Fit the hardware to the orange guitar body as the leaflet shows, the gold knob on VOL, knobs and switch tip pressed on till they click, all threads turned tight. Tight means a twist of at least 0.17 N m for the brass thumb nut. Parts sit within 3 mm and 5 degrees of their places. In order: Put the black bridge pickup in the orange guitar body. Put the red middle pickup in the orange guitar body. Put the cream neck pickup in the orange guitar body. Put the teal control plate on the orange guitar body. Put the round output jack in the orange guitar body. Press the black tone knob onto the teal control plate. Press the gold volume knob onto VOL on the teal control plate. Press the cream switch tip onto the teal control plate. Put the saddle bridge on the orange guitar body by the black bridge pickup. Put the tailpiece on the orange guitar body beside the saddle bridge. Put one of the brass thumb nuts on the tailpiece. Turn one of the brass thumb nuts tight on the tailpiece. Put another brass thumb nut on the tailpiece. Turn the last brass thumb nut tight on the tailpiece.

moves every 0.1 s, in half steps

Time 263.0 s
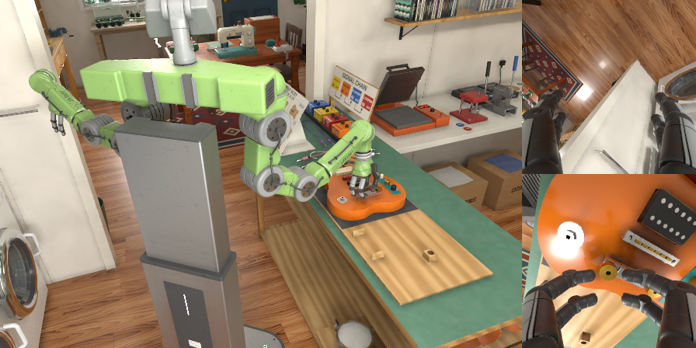C532 R590718564511599491559501581032t519476630i518524631m482524630r482476631e524680526 L286664650495584554453546425126t518574647i518426647m482426647r482574647e347646578

R508500514502386499500
R504500514502388499500
R501498513500386500500
R497500511500386500500
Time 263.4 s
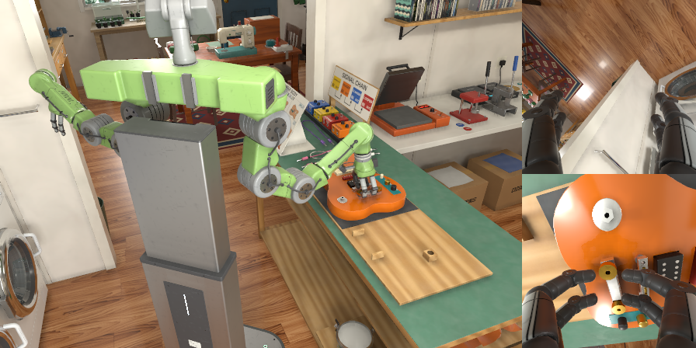C532 R591718567514599503477500597032t519476630i518524631m482524630r482476631e522680524 L286664650495584554453546425126t518574647i518426647m482426647r482574647e347646578

R493500511500386500500
R490500511500388500500
R488500507501388502500
R488500503501386502500
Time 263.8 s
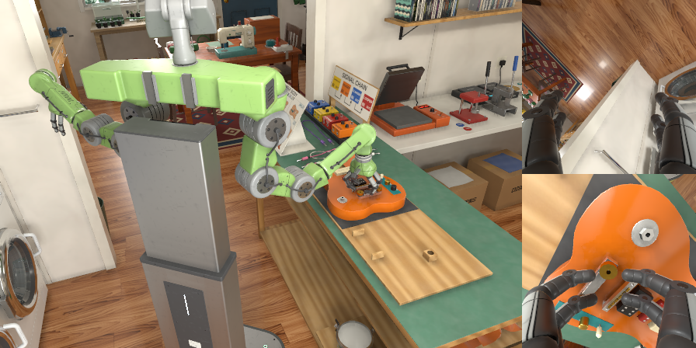C532 R588718570506599512411500546032t519476630i518524631m482524630r482476631e522677523 L286664650495584554453546425126t518574647i518426647m482426647r482574647e347646578

R487500501500386500500
R486500499500386500500
R485500495500386500500
R485498490501386502500
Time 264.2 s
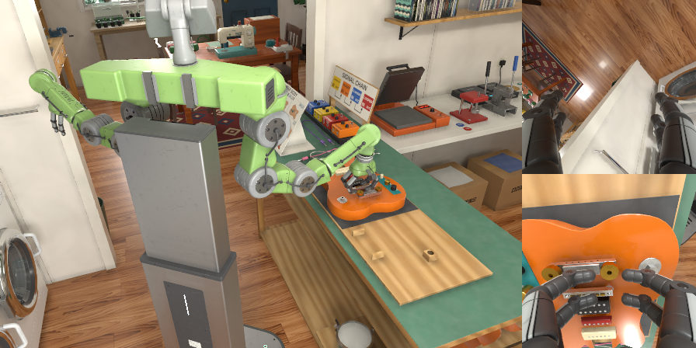C532 R584718571495599513407500463032t519476630i518524631m482524630r482476631e524672523 L287664650495584554453546425126t518574647i518426647m482426647r482574647e347646578

R487498487501386502500
R491500485502386499500
R495500484502386499500
R497500483500386500500
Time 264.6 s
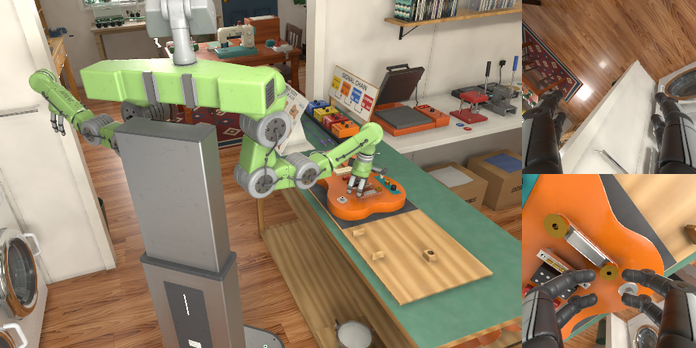C532 R582718568487599505468500405032t519476630i518524631m482524630r482476631e525665524 L286664650495584554453546425126t518574647i518426647m482426647r482574647e347646578

R500498481500386500500
R503500482500390500500e502480508
R505500485500402500500e502490508
R506502487500416500500e499496505
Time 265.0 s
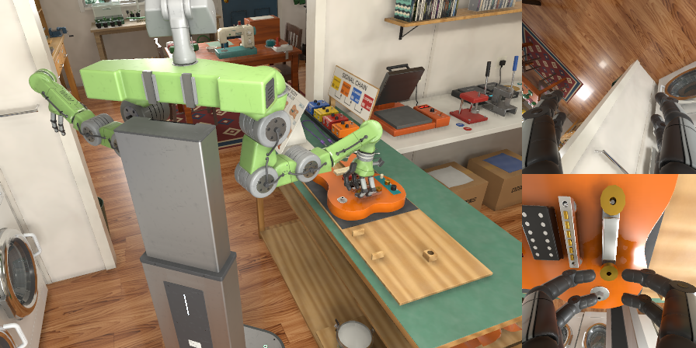C532 R582718564488599494547500412032t519476630i518524631m482524630r482476631e526660526 L286664650495584554453546425126t518574647i518426647m482426647r482574647e347646578

R506504490500436500500e498504504
R505506492500454500500
R504504495500472500500
R502504496500486500500
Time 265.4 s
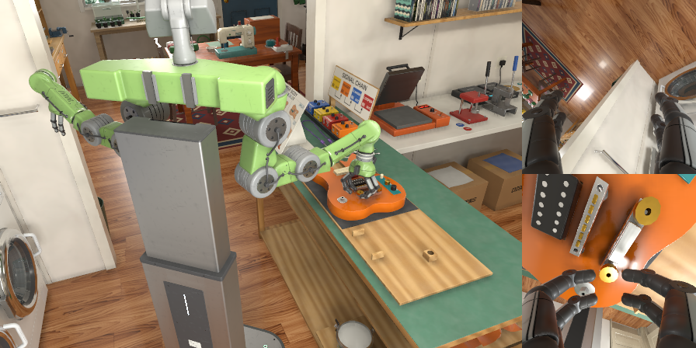C532 R583719563491599489576500435032t519476630i518524631m482524630r482476631e525660526 L286664650495584554453546425126t518574647i518426647m482426647r482574647e347646578

R501504497500494500500
R501502497
hold
hold
Rt500505500i500495500m500495500r500506499
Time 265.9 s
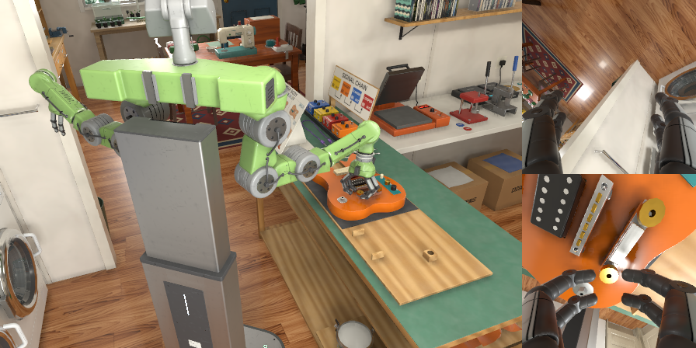C532 R583719563491599489578500437032t519476630i518524631m482524630r482476631e525660526 L286664650495584554453546425126t518574647i518426647m482426647r482574647e347646578

hold
Ri500495500m500495500
Rt500502500i500495500m500495500r500505500
Rt500502500i500499500m500495500r500505500
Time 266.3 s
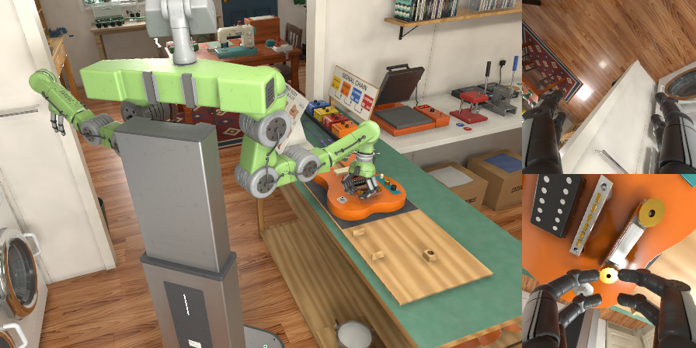C532 R583719563491599489578500437022t519481631i518519631m482518630r482483630e525660526 L287664650495584554453546425126t518574647i518426647m482426647r482574647e347646578

Rt500503500m500495500r500505500
Rt500498500m500495500r500505500
Rm500495500r500505500
Rm500495500r500505500
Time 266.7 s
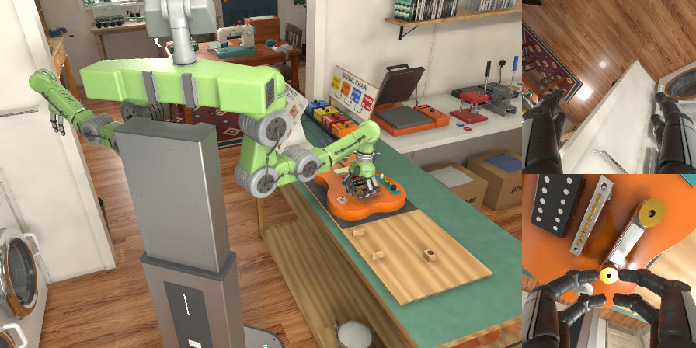C532 R583719563491599489578500437024t519480631i518520631m482512630r482488631e525660526 L286664650495584554453546425126t518574647i518426647m482426647r482574647e347646578

Rm500495500r500505500
Rm500495500r500505500
Rm500495500r500505500
Rt500505499i500496498m500497498r500503498
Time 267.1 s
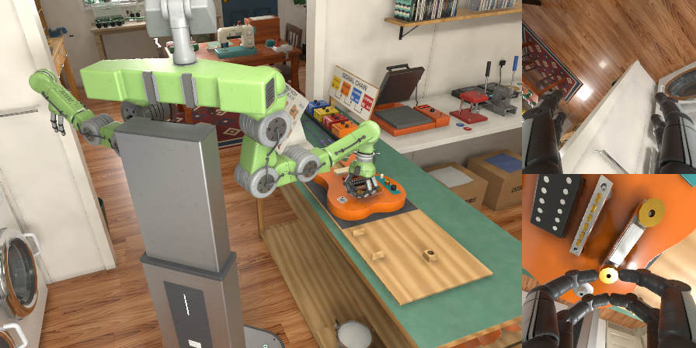C532 R583719563491599489578500437024t519479631i518519631m482507631r482494631e525660526 L287664650495584554453546425126t518574647i518426647m482426647r482574647e347646578

Rt500511496i500487494m500490493r500510493
Rt500514493i500480489m500484487r500517487
Ri500482490m500485489r500515489
R501500497500506500500t499513493i500480489m500483489r500517489
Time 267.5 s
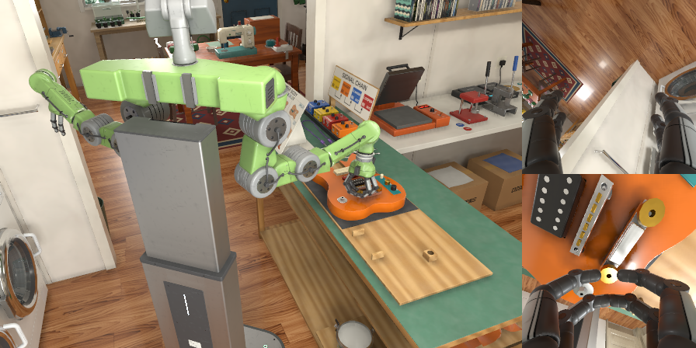C532 R583719563491599489577500437019t519483630i518518630m482506629r482495629e525660526 L286664650495584554453546425126t518574647i518426647m482426647r482574647e347646578

R500500500500520500500m500484490
R497500502500540500500
R495500503500562500500i500482490m500485490r500515490
R494500506500582500500t501510494i500484492m500487492r500512492
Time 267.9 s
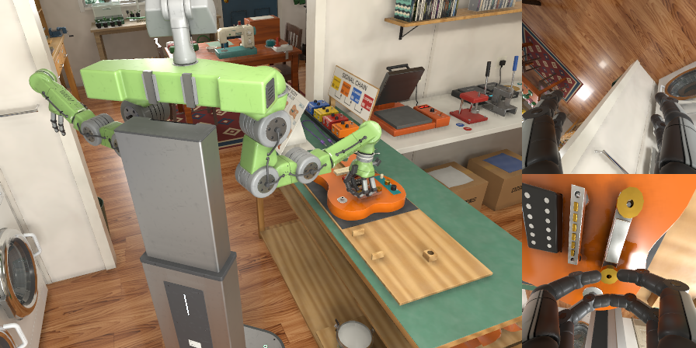C532 R582719564488599493550500413019t518483631i518518630m482506629r482495629e526662526 L287664650495584554453545425126t518574647i518426647m482426647r482574647e347646578

R494500510500598500500t501512493i500482491m500485491r500514490
R498500513500606500500t501513492i500480489m500484489r500516488
R501500513502608499500t500514492i500478488m500482488r500518487
R504502514502610499500t500515491i500477486m500481487r500519486
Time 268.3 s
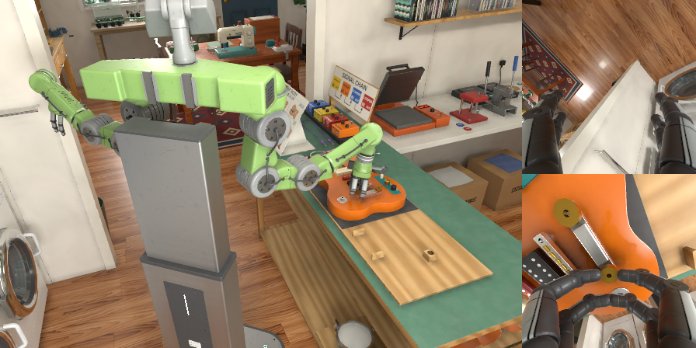C532 R582719568487599504472500404019t519484631i518518631m482506629r482495629e526668525 L286664650495584554453546425126t518574647i518426647m482426647r482574647e347646578

R507502512501610502500
R509502511501610502500
R512502509500610500500
R513502506500610500500
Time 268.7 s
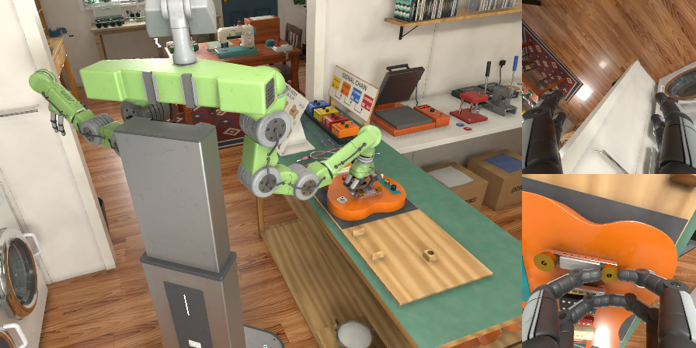C532 R584719570494599513410500456019t520484631i518518631m482506629r482495629e525676524 L287664650495584554453546425126t518574647i518426647m482426647r482574647e347646578

R515502502500610500500
R516502500500610500500
R517502497500610500500
R516502495500610500500
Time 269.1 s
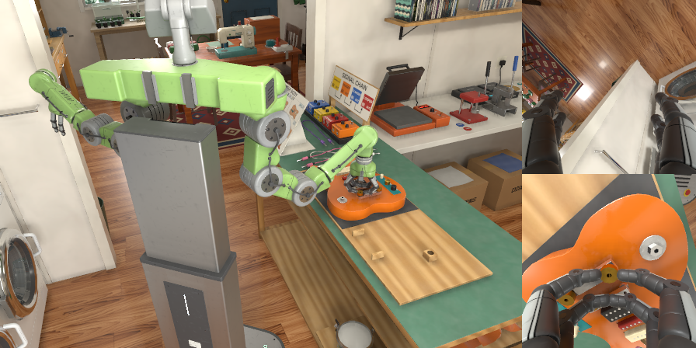C532 R588719570505599513407500537019t520484631i518518631m482506629r482495629e523682523 L286664650495584554453546425126t518574647i518426647m482426647r482574647e347646578

R514502492500610500500
R513502490500608500500
R512502488500608500500
R508502486500610500500
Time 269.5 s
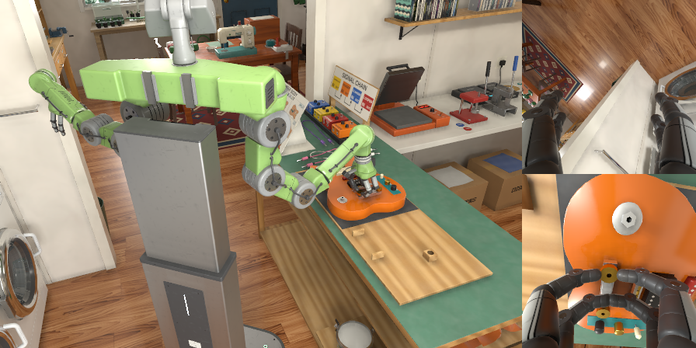C532 R590719568513599505464500593019t520483631i518518631m482506629r482495629e523685524 L286664650495584554453546425126t518574647i518426647m482426647r482574647e347646578

R505502485500612500500
R502502485500610500500
R500502484500610500500
R496502486500610500500
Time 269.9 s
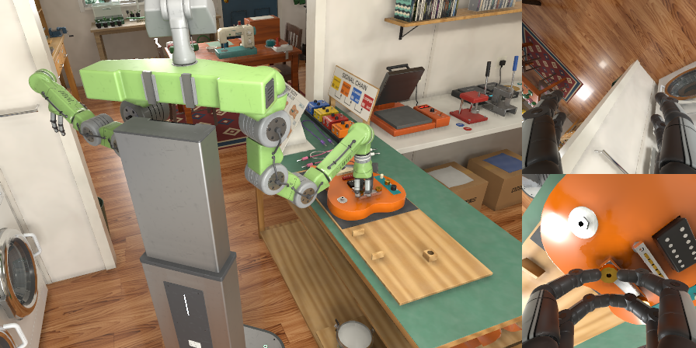C532 R590719564513599494544500590019t520483631i518518631m482506629r482495629e524686526 L286664650495584554453546425126t518574647i518426647m482426647r482574647e347646578

R495502487500610500500
R491502489500610500500
R490502492500610500500
R490502494500600500500
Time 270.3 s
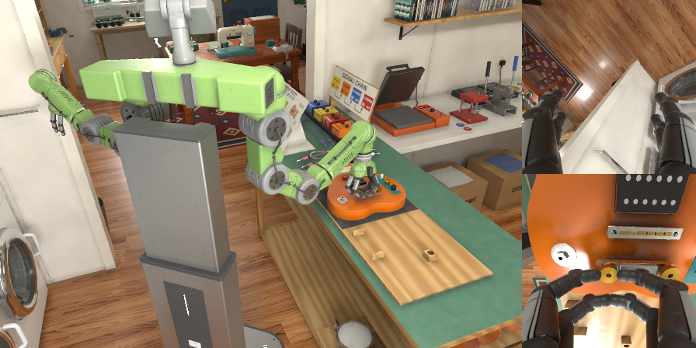C532 R587719562504599487596500529019t519483631i518518631m482506629r482495629e526684527 L286664650495584554453546425126t518574647i518426647m482426647r482574647e347646578

R491502496500582500500
R495502499500556500500
R499502498498526501500
hold
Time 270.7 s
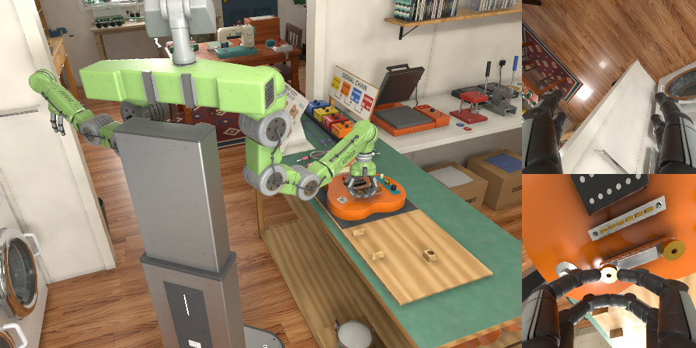C532 R586719562499599486600500495019t519483631i518518631m482506629r482495629e527679528 L286664650495584554453546425126t518574647i518426647m482426647r482574647e347646578

R503502498500500500500
Rt499515491i501478487
hold
R502500499500500500500
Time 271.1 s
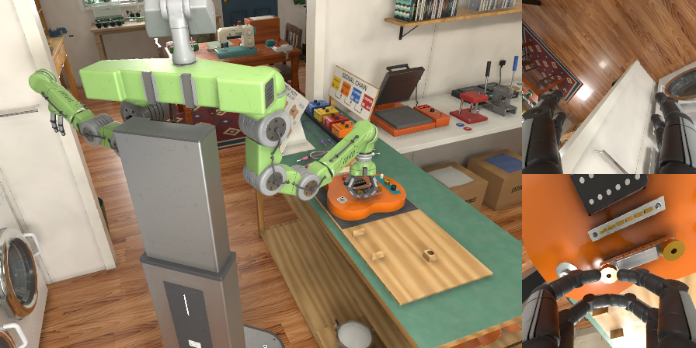C532 R586719562499599486600500495019t519483631i518518631m482506629r482495629e526680528 L286664650495584554453546425126t518574647i518426647m482426647r482574647e347646578

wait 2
R502500496
R501500497500500500500
hold
Rm500482487
Rm500483487r500518486
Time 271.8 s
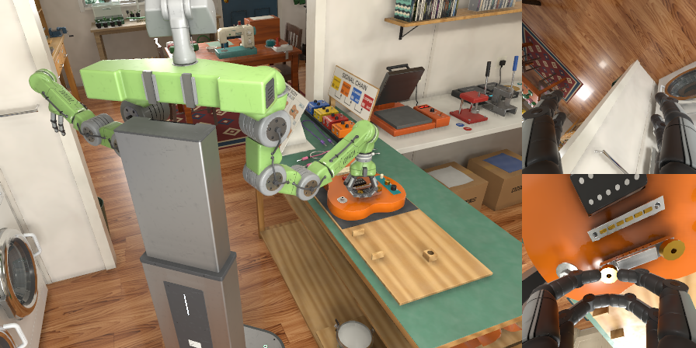C532 R586719562499599486600500494019t519483631i518518631m482506629r482495629e526679527 L287664650495584554453546425126t518574647i518426647m482426647r482574647e347646578

Rt500511493i500484491m500488491r500512491
Rt500503498i500495498m500498498r500502498
Rt500499500i500501500m500503500r500497500
Rt500498500m500504500r500496500
Rt500498500i500502500m500504500r500496500
Rt500498500i500502500m500503500r500497500
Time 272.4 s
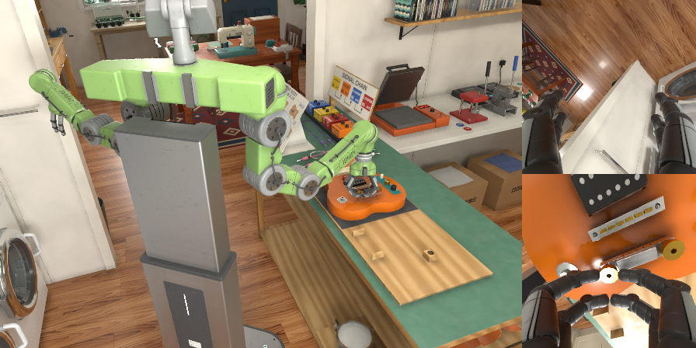C532 R586719562499599486600500494023t519481631i518520631m482509629r482492629e526679527 L286664650495584554453546425126t518574647i518426647m482426647r482574647e347646578

Rt500495500i500506500m500508501r500492501
Rt500492500i500510500m500514501r500484501
Rt500496500i500507500r500486501
Ri500502500m500508501
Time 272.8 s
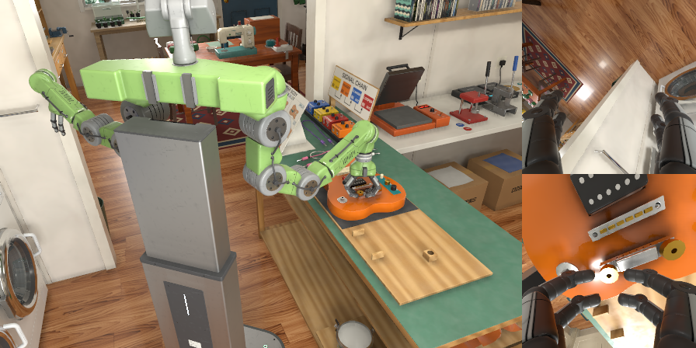C532 R586719562499599486600500494037t519475631i518528631m482521630r482478630e526679527 L287664650495584554453546425126t518574647i518426647m482426647r482574647e347646578

Ri500497499r500497500
Rt500501500i500496500
R503500498500496500500i500497500
R505496497500484500500m500499500r500501500
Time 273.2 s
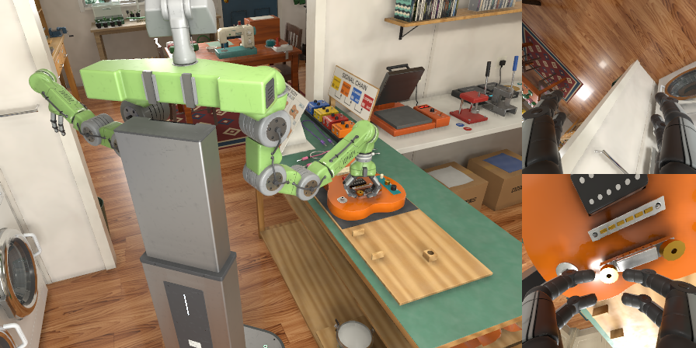C532 R586719562499599486600500495033t519476631i518525631m482524631r482475631e526679527 L286664650495584554453546425126t518574647i518426647m482426647r482574647e347646578

R507494496500468500500
R508494498500446500500
R512494500500426500500
R514496503500406500500
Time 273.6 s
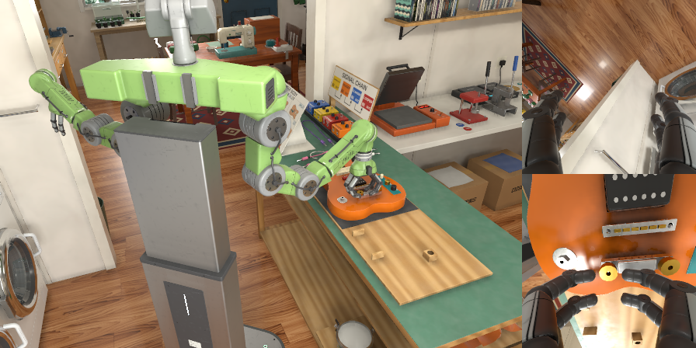C532 R588718562505599487594500534033t519476631i518524631m482524631r482476630e525679527 L286664650495584554453546425126t518574647i518426647m482426647r482574647e347646578

R514500508500394500500
R512502509500388500500
R511500510500386500500
R507498512500386500500
